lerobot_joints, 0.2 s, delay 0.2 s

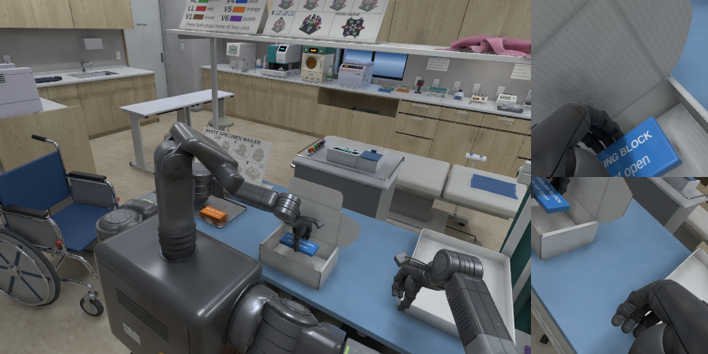R joints 54 84 -45 110 98 -66 2, 408 -364 151, -15 13 -98, 90 42 -9, 34, tips 15 22 124, 21 71 125, 4 71 125, -12 72 122, -27 74 109. L joints 91 16 -93 97 52 -83 86, 510 -19 103, -1 0 -100, -100 -3 1, 52, tips 15 -14 124, 21 -81 125, 4 -81 125, -12 -81 122, -28 -77 109. Torso joints 306. Base. Camera -287 -373 788, 75 48 -45, 56 -83 4
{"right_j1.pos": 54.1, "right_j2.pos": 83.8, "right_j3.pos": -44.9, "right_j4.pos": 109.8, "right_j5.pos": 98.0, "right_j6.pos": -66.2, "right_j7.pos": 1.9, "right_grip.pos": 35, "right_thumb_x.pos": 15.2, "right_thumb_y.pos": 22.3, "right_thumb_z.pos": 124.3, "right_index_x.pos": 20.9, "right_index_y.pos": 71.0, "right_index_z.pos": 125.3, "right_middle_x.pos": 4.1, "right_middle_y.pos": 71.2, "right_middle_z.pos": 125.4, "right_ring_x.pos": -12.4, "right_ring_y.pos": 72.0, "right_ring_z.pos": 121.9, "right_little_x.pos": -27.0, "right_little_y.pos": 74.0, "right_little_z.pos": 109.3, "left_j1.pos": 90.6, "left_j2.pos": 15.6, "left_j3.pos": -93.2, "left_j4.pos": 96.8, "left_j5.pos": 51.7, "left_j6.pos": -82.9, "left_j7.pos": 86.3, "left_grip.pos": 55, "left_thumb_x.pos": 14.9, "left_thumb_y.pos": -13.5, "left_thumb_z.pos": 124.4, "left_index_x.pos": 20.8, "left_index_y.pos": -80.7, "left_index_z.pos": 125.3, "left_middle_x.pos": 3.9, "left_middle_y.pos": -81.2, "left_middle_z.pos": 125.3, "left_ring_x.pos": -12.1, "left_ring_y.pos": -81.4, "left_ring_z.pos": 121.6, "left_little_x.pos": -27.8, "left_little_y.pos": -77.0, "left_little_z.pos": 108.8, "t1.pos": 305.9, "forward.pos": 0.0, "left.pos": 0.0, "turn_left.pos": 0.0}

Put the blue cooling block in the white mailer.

{"right_j1.pos": 54.1, "right_j2.pos": 83.8, "right_j3.pos": -44.9, "right_j4.pos": 109.7, "right_j5.pos": 98.2, "right_j6.pos": -66.2, "right_j7.pos": 1.8, "right_grip.pos": 35, "right_thumb_x.pos": 15.0, "right_thumb_y.pos": 22.1, "right_thumb_z.pos": 124.2, "right_index_x.pos": 21.4, "right_index_y.pos": 70.2, "right_index_z.pos": 125.3, "right_middle_x.pos": 4.1, "right_middle_y.pos": 71.1, "right_middle_z.pos": 126.1, "right_ring_x.pos": -12.4, "right_ring_y.pos": 72.2, "right_ring_z.pos": 121.2, "right_little_x.pos": -27.1, "right_little_y.pos": 74.3, "right_little_z.pos": 109.3, "left_j1.pos": 85.0, "left_j2.pos": 14.8, "left_j3.pos": -98.1, "left_j4.pos": 93.9, "left_j5.pos": 45.2, "left_j6.pos": -77.3, "left_j7.pos": 89.1, "left_grip.pos": 39, "left_thumb_x.pos": 14.7, "left_thumb_y.pos": -40.4, "left_thumb_z.pos": 118.6, "left_index_x.pos": 21.0, "left_index_y.pos": -65.4, "left_index_z.pos": 123.3, "left_middle_x.pos": 4.6, "left_middle_y.pos": -72.7, "left_middle_z.pos": 124.2, "left_ring_x.pos": -11.6, "left_ring_y.pos": -77.1, "left_ring_z.pos": 121.3, "left_little_x.pos": -27.8, "left_little_y.pos": -76.9, "left_little_z.pos": 108.8, "t1.pos": 305.4, "forward.pos": 0.1, "left.pos": -0.1, "turn_left.pos": 0.0}
